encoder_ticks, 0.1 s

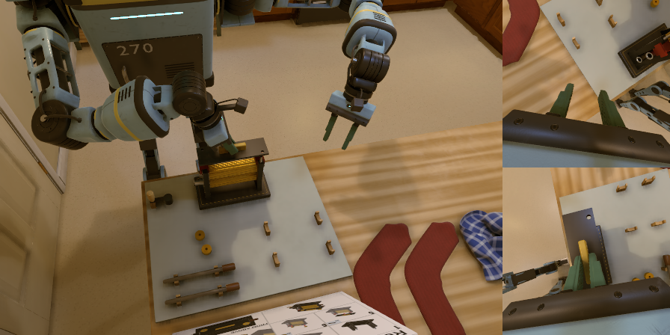R joints 87 -1 -67 91 -111 87 -7, 421 151 202, 0 42 -91, 100 0 1, 12. L joints 87 89 -73 110 -81 62 -26, 437 435 179, 29 -30 -91, -71 -71 1, 44. Torso joints 463. Base. Camera 971 38 872, -57 17 -80, 24 97 4
3041,2040,1284,3085,790,3036,1968,12,3039,3056,1215,3305,1121,2759,1752,44,463,0,0,2048

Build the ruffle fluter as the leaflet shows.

3034,2046,1280,3090,786,3031,1967,0,3038,3057,1215,3306,1121,2759,1753,44,463,0,0,2048
